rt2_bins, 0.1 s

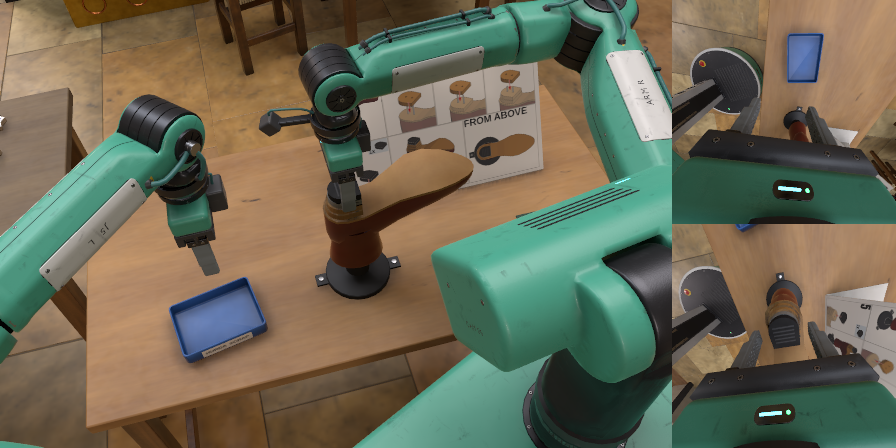R 541 -121 251, 0 -1 -100, 91 -40 0, 69. L 540 110 304, -1 0 -100, 91 -41 -1, 68. Camera 1 235 989, 52 -32 -79, -60 -79 -7

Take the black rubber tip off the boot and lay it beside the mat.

0 128 128 128 128 128 128 96 128 128 128 128 128 128 98
